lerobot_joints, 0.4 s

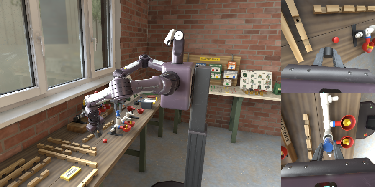R joints 104 14 -111 90 -72 13 75, 487 -32 159, 0 0 -100, -100 -1 0, 27. L joints 102 62 -125 98 -47 20 -71, 487 259 98, 6 -42 -91, -33 -86 38, 25. Torso joints 739. Base. Camera -122 1257 692, 31 -91 -27, -95 -32 2
{"right_j1.pos": 103.9, "right_j2.pos": 14.4, "right_j3.pos": -111.5, "right_j4.pos": 90.4, "right_j5.pos": -71.8, "right_j6.pos": 13.0, "right_j7.pos": 75.1, "right_grip.pos": 25, "left_j1.pos": 101.8, "left_j2.pos": 62.2, "left_j3.pos": -124.8, "left_j4.pos": 98.1, "left_j5.pos": -47.4, "left_j6.pos": 20.0, "left_j7.pos": -70.6, "left_grip.pos": 23, "t1.pos": 739.3, "forward.pos": 0.0, "left.pos": 0.0, "turn_left.pos": 0.0}

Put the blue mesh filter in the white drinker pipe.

{"right_j1.pos": 103.0, "right_j2.pos": 14.4, "right_j3.pos": -112.0, "right_j4.pos": 90.2, "right_j5.pos": -71.2, "right_j6.pos": 12.2, "right_j7.pos": 74.9, "right_grip.pos": 0, "left_j1.pos": 101.7, "left_j2.pos": 62.2, "left_j3.pos": -124.8, "left_j4.pos": 98.1, "left_j5.pos": -47.3, "left_j6.pos": 20.0, "left_j7.pos": -70.6, "left_grip.pos": 0, "t1.pos": 739.3, "forward.pos": 0.0, "left.pos": 0.1, "turn_left.pos": 0.0}
